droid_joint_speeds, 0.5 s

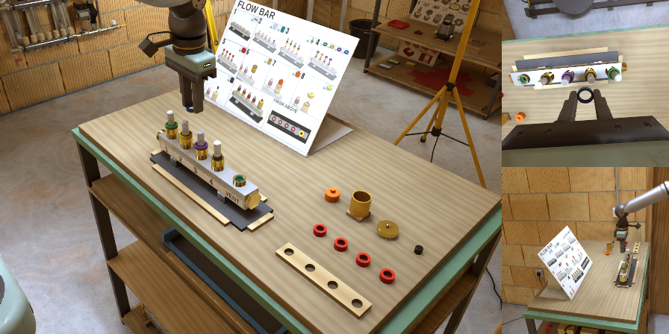R joints -7 25 -1 90 1 65 5, 573 57 202, 0 0 -100, -1 100 0, 28. Torso joints 543. Base. Camera 84 -653 668, 55 59 -59, 74 -67 2

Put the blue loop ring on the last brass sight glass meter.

[0.28, -0.01, -0.07, 0.16, 0.03, -0.14, -0.36, 1.00, 0.000, 0.000, 0.000, 0.000]
